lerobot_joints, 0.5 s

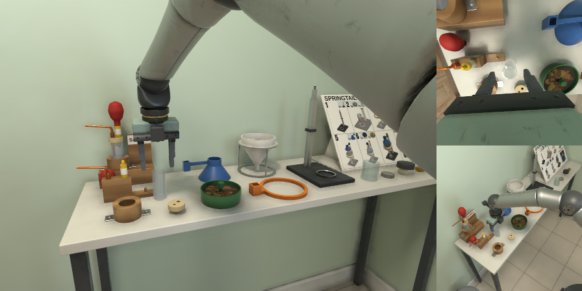R joints -1 55 12 62 -13 58 15, 728 87 101, 10 0 -99, -1 -100 0, 62. Torso joints 469. Base. Camera 80 143 316, 91 -32 -25, -33 -94 1
{"j1.pos": -1.3, "j2.pos": 55.0, "j3.pos": 12.4, "j4.pos": 61.9, "j5.pos": -13.0, "j6.pos": 58.4, "j7.pos": 14.6, "grip.pos": 57, "t1.pos": 469.0, "forward.pos": 0.0, "left.pos": 0.0, "turn_left.pos": 0.0}

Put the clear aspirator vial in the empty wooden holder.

{"j1.pos": -0.5, "j2.pos": 57.0, "j3.pos": 13.7, "j4.pos": 62.3, "j5.pos": -14.8, "j6.pos": 56.4, "j7.pos": 15.0, "grip.pos": 57, "t1.pos": 469.4, "forward.pos": -0.3, "left.pos": 0.0, "turn_left.pos": 0.0}
